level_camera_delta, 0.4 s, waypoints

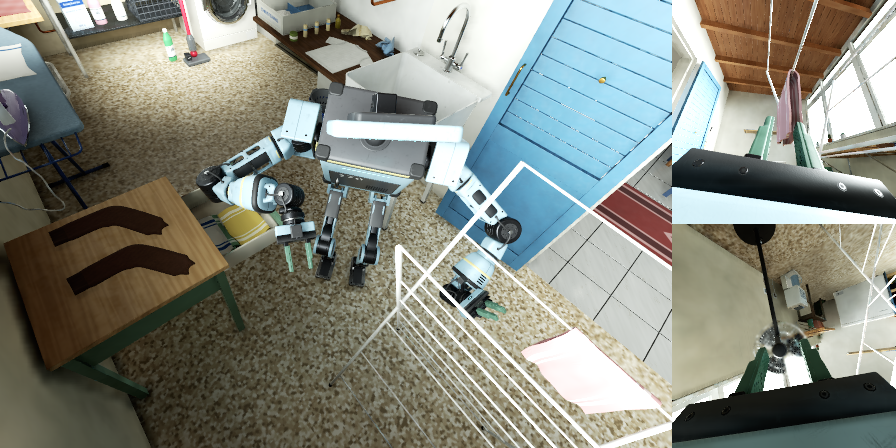R -17 838 453, 22 44 -87, 97 0 25, 44. L 622 974 390, 32 -74 -60, -78 15 -60, 28. Base. Camera 1806, 8 81 59, 100 -10 0

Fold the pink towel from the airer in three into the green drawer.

R499500501500500500500 L499499501500500500500 B524525500
